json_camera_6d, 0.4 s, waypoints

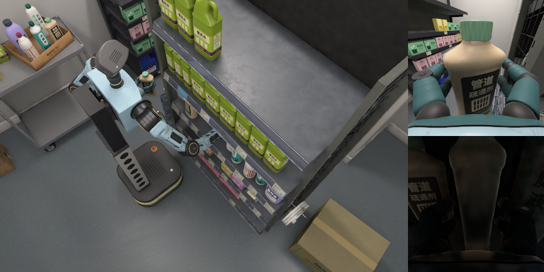R 332 -136 1827, 91 -37 18, 41 80 -45, 49, tips 19 -31 130, 19 33 131, -19 33 131, -19 -32 131. L -364 -357 1934, 51 -76 40, 86 44 -26, 79, tips 19 48 131, 19 -47 131, -19 -47 131, -19 47 131. Base. Camera 1655, -3 -48 -88
{"right": {"position": [0.332, -0.136, 1.827], "rotation": [-0.024, -0.479, -0.878, 0.411, 0.795, -0.445], "gripper": 0.049, "thumb": [0.019, -0.031, 0.130], "index": [0.019, 0.033, 0.131], "middle": [-0.019, 0.033, 0.131], "ring": [-0.019, -0.032, 0.131]}, "left": {"position": [-0.364, -0.357, 1.934], "rotation": [-0.025, -0.474, -0.880, 0.860, 0.438, -0.260], "gripper": 0.079, "thumb": [0.019, 0.048, 0.131], "index": [0.019, -0.047, 0.131], "middle": [-0.019, -0.047, 0.131], "ring": [-0.019, 0.047, 0.131]}, "base": [0.000, 0.000, 0.000]}

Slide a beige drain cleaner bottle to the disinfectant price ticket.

{"right": {"position": [0.181, -0.109, 1.816], "rotation": [-0.029, -0.474, -0.880, 0.785, 0.534, -0.313], "gripper": 0.034, "thumb": [0.019, -0.009, 0.124], "index": [0.019, -0.002, 0.118], "middle": [-0.019, -0.003, 0.118], "ring": [-0.019, 0.002, 0.119]}, "left": {"position": [-0.364, -0.357, 1.933], "rotation": [-0.025, -0.474, -0.880, 0.861, 0.438, -0.260], "gripper": 0.064, "thumb": [0.020, 0.021, 0.128], "index": [0.016, -0.008, 0.125], "middle": [-0.022, -0.008, 0.125], "ring": [-0.022, 0.010, 0.125]}, "base": [0.000, 0.000, 0.000]}
